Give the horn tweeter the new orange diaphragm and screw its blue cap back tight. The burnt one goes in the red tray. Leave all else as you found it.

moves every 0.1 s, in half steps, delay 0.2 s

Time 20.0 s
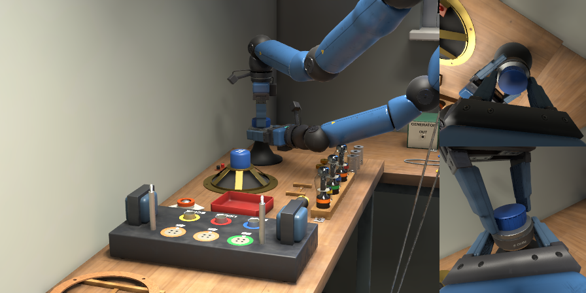C515 R528638798431508572573500569078e638598739 L530632795500600500514500599063e567574724

L502498498500498500485
L502498498
hold
hold
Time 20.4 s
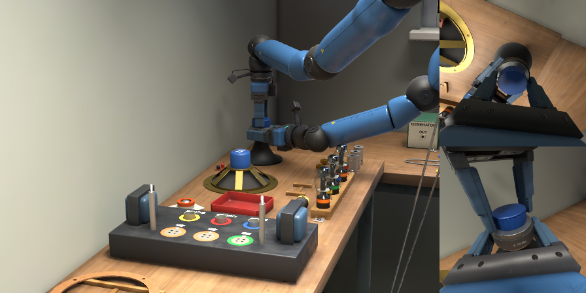C515 R528638798431508572573500569078e638598739 L530631795500600500519500598063e567574724

hold
hold
hold
L500498500500500500492
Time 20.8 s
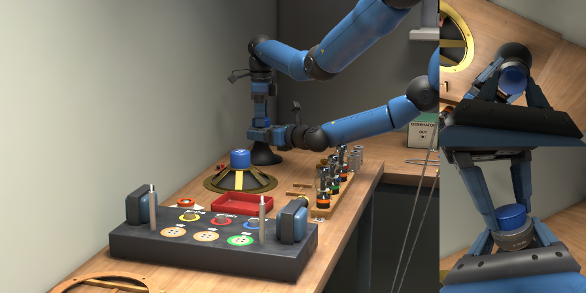C515 R528638798431508572573500569078e638598739 L530631795500600500519500598055e567574724

hold
hold
L502500500500470502500
L502500500500438502500
L500498498500414500500
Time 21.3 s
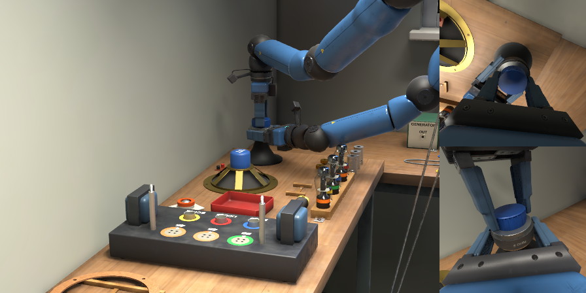C515 R528638798431508572573500569078e638598739 L530631795500600500516500599055e567574724

L500498498500398500500
L500498498500394500500
L502498498500392500500
L502498498500392500500
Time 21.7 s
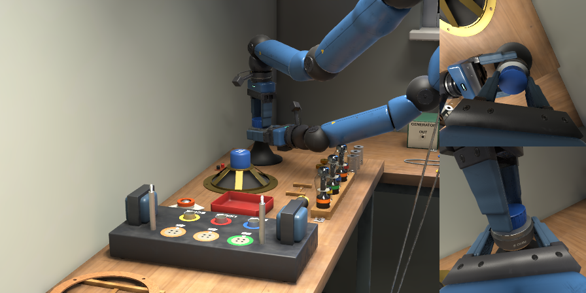C515 R528638798431508572573500569078e638598739 L530631795500600500449500586055e567574724

L502498498500392500500
L502498498500392500500
L502498498500392500500
L502498498498390500500
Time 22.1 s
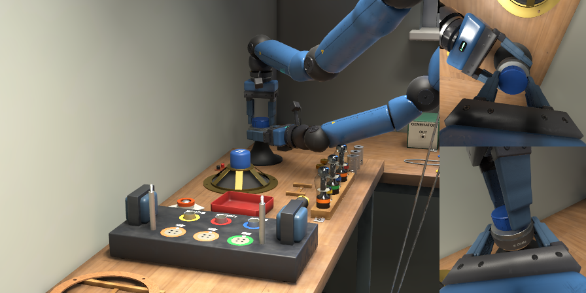C515 R528638798431508572572500569078e639599739 L530631795500600500402500521055e567574724

L504498498500390500500
L504498498500392500500
L504498498498392500500
L504498498500392500500
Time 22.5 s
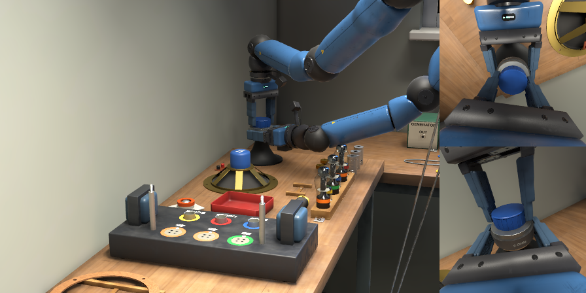C515 R528638798431509572573500569078e639599739 L530631795500600501419500442055e567574724

L504498500500392500500
L504498500500392498500
L504498500500392500500
L504498500500392500500
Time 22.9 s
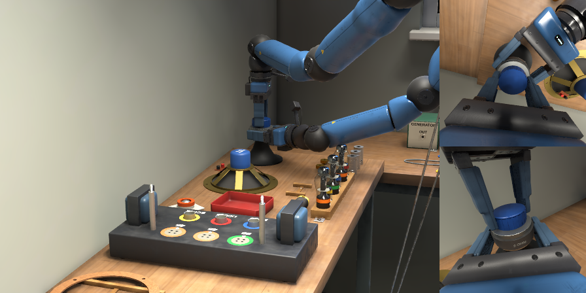C515 R528638798431509572573500569078e639599739 L530631795500600500488500401055e567574724

L504498500500392498500
L504498500500392500500
L504498500500392500500
L504498502500390498500
